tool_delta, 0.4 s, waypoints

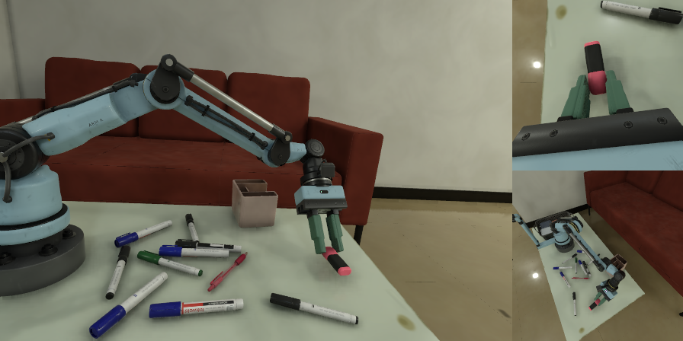R 166 280 491, 14 77 -63, -98 0 -22, 27. Camera 320, 2 26 97, 100 -7 0

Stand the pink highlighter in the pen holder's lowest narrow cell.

R498508420521485546492
